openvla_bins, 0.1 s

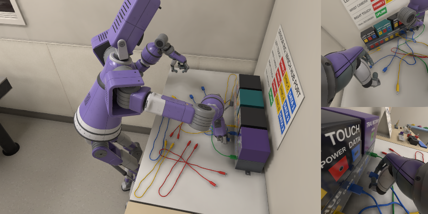R 346 177 1271, 41 72 57, -21 68 -71, 5, tips 19 32 107, 18 59 109, 7 44 63, -10 42 56. L 118 -207 1474, 7 83 56, -98 -4 17, 14, tips 17 -26 107, 17 -68 108, 6 -43 74, -10 -40 66. Base. Camera 1041, -3 -72 -69

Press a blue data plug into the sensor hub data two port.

131 129 127 128 124 127 0 128 128 128 128 128 128 128 128 128 128 128 128 128 128 128 128 128 128 37 128 128 128 128 128 128 128 128 128 128 128 128 128 128 128
